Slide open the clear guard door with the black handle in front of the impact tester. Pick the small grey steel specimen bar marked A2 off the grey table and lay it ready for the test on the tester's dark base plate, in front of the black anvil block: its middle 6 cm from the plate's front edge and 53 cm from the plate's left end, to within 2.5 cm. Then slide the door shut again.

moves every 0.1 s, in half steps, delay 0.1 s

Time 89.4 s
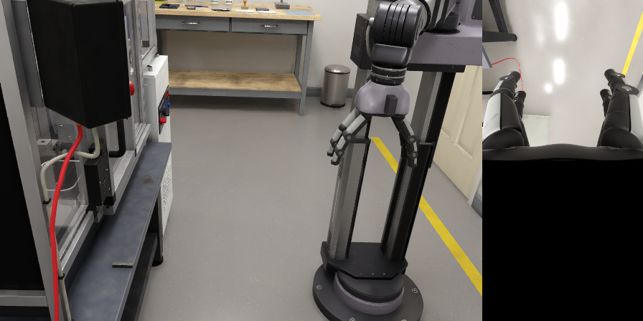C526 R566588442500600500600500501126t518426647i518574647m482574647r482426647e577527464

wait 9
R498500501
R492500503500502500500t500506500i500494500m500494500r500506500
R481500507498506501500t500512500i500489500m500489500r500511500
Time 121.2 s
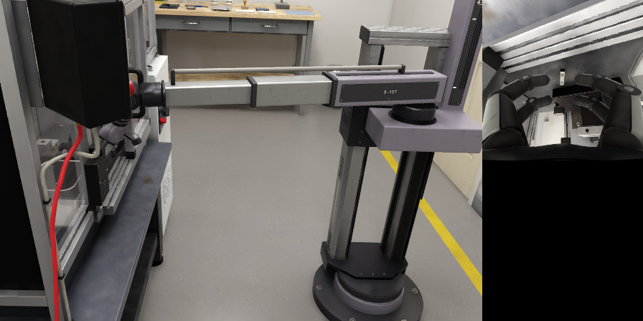C526 R398657566458590511474500404034t518475631i518525631m482525631r482475631e448602564

R590478508505482523500
R582472517503480527500
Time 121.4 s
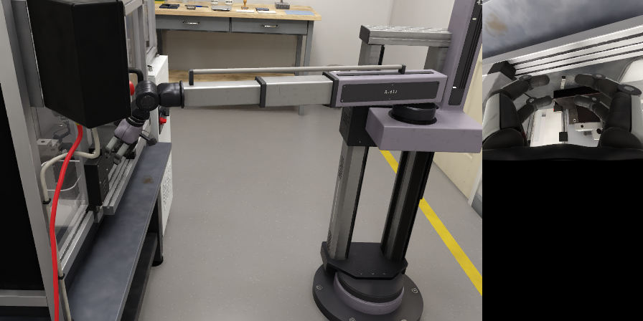C526 R408655565452587510479499402034t518475631i518525631m482525631r482475631e462602565

R575464529502480529500
R571458534503480531500
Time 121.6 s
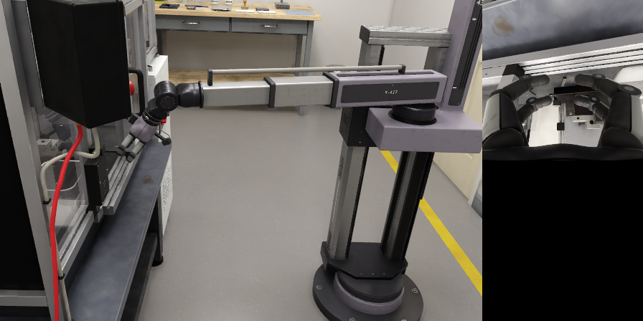C526 R416653566443582507486499401034t518475631i518525631m482525631r482475631e476602568

R563454541504484533500
R554450549502486534500
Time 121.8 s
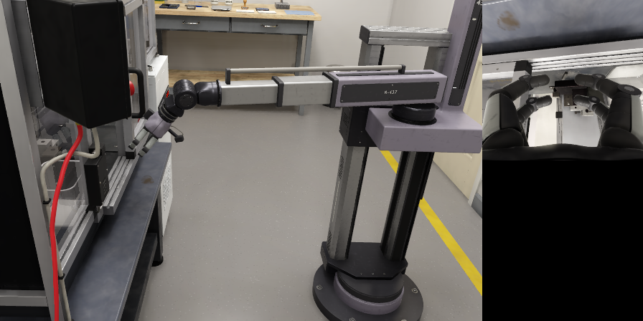C526 R424648570434575503493499400034t518475631i518525631m482525631r482475631e489602573

R542444559501490535500
R530440566502494537500
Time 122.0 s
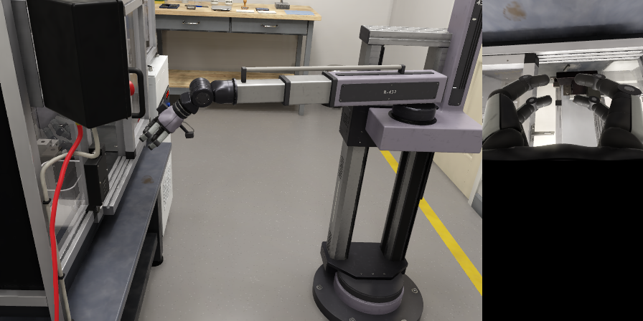C526 R429643575425566501499499400034t518475631i518525631m482525631r482475631e500602579

R519436568502498537500
R509434567499500536500
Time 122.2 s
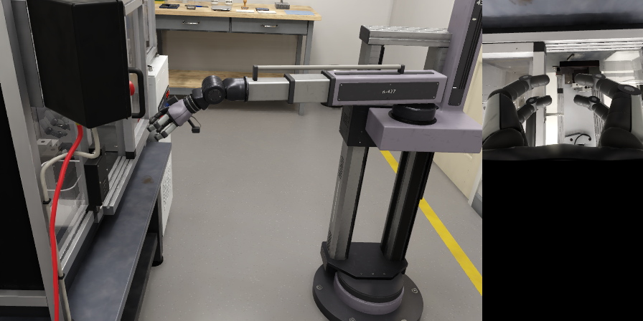C526 R432637581417556499501500400034t518475631i518525631m482525631r482475631e508602586

R497438559500502533500
R481444545499502529500t500502500r500501500
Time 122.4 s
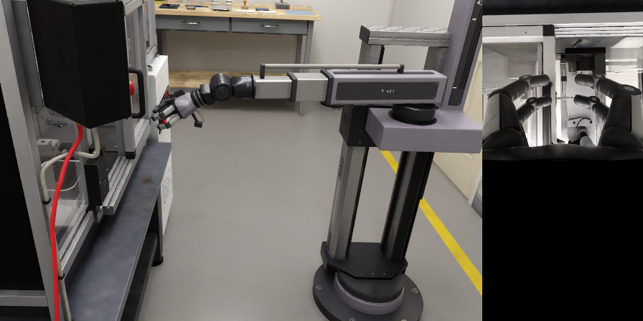C526 R434630588411545499502500400034t518475631i518525631m482525631r482475631e513602592

R463456528499500522500t500504499i500496499m500496499r500504499
R452468514501500516500t500502500i500498500m500498500r500502500
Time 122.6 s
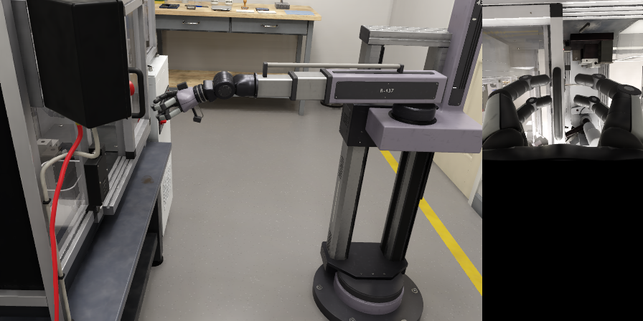C526 R432624593406535499501500400034t518475631i518525631m482525631r482475631e514602596

R448482504501500509500t500502499i500496499m500496499r500504499
R456490502t500501500i500498500m500499500r500502500
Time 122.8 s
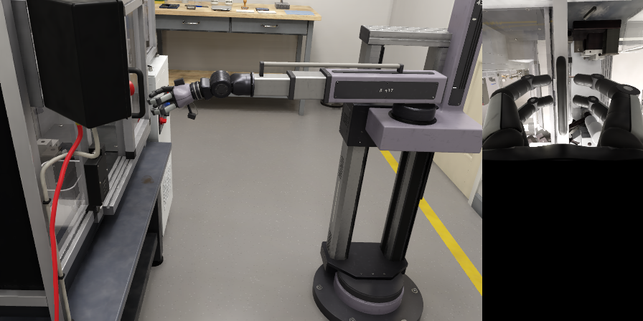C526 R427620595404529499501500400029t518478630i518523630m482523630r482477630e511602598

R468496501t500506500i500495500m500495500r500505500
R481498500t500503501
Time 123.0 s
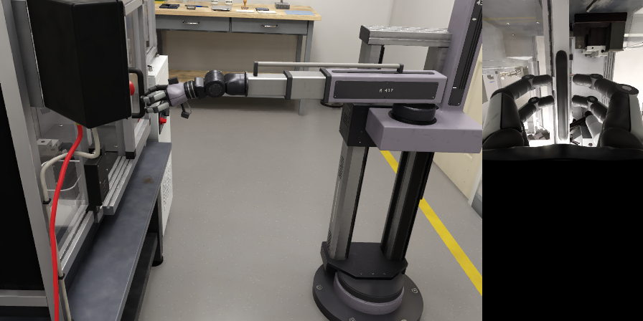C526 R422619595404528499501500400027t518478630i518521630m482521630r482479630e506602598

R491500501t500503500i500496500m500496500r500505500
Rt500502500i500495500m500496500r500505500
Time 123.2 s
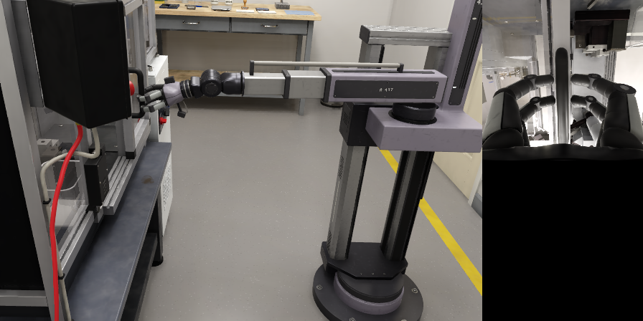C526 R420619595404528499501500400021t518482630i518519630m482519630r482481630e504602598

R500500500t500503500m500496500
Rt500503500i500500501
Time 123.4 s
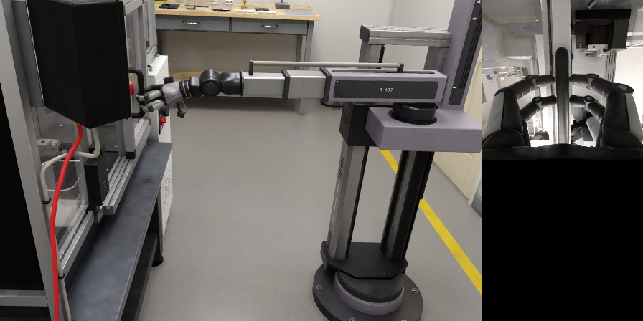C526 R419619595404528499501500400018t518482631i518517630m482517630r482484630e503602598

Rt500500499i500498499m500498499r500502499
Rt500502497i500494496m500495497r500506496
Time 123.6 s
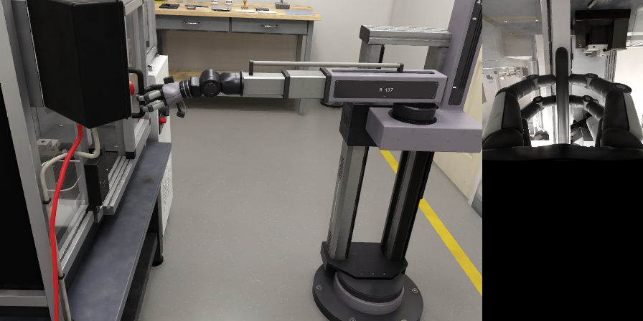C526 R420619595404528499501500400016t518484631i518516631m482515630r482485631e504602598

Rt500504496i500489494m500491495r500510494
Ri500490495
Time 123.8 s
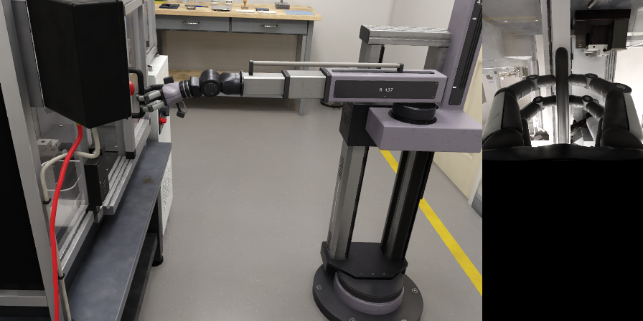C526 R419619595404528499501500400015t518484629i518515630m482514630r482485630e504602598

R502500499t500504498i500491496m500493496
R502500492
R503500479t500504499
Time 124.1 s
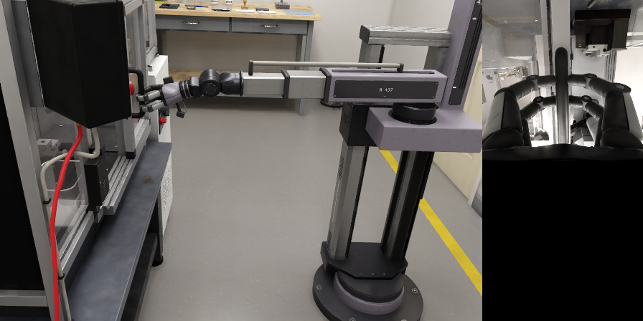C526 R419619595404528499501500400014t518485629i518514629m482513629r482486630e503602598

R503500456m500494497
R504500434i500492496
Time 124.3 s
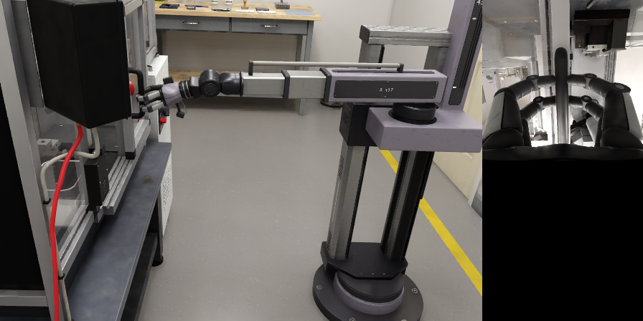C526 R419619594404528499501500400014t518484629i518514629m482513629r482486630e503602597

R503500411499500503500
R503500396
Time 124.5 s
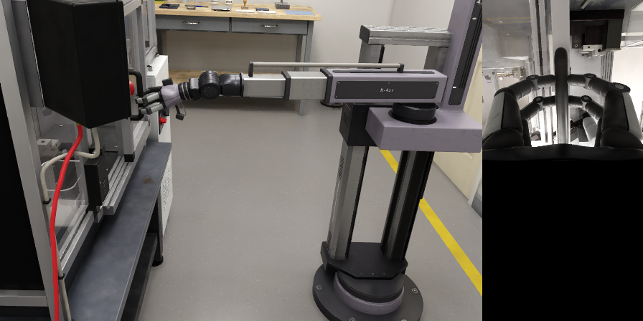C526 R419619588404528499501500400014t518484629i518514629m482513629r482485630e503602592

R502500390
R504498389
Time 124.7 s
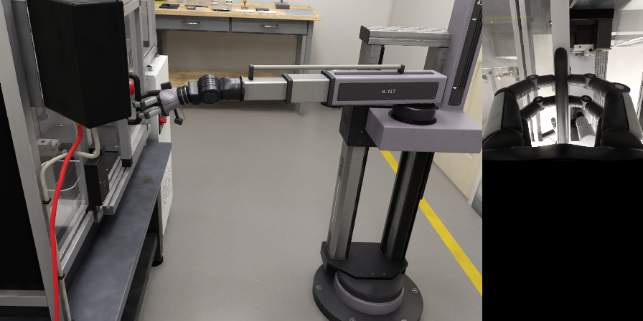C526 R419619578404527499501500400014t518484629i518514629m482513629r482485630e503602583

R503498385500500500500
R504498386
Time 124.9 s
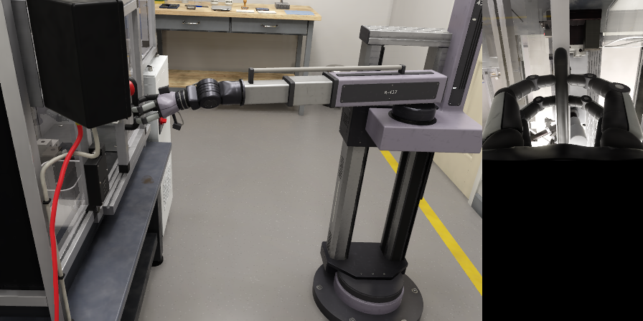C526 R420619567404527499501500400014t518484629i518514629m482513629r482485630e503602573

R503498385
R503498385
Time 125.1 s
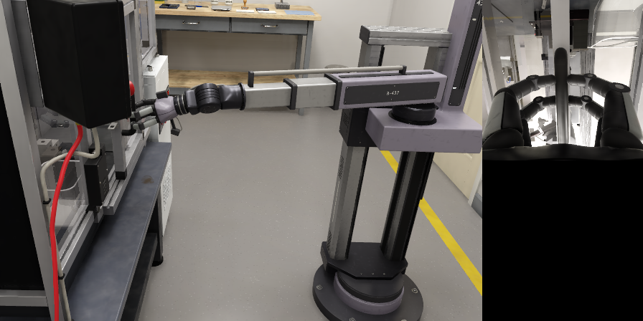C526 R420619556404527499501500400014t518484629i518514629m482513629r482485630e503602564

R502498390
R504498394
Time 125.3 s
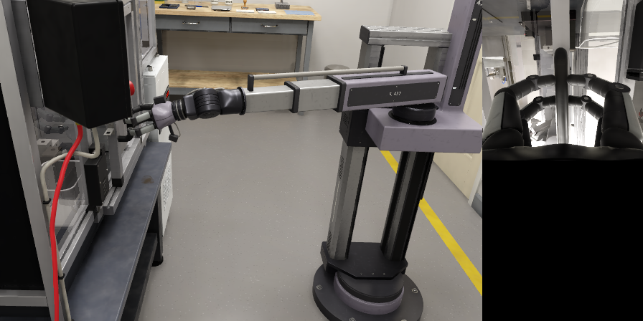C526 R420619547404527499501500400014t518484629i518514629m482513629r482485630e502602554

R504498408
R503498422
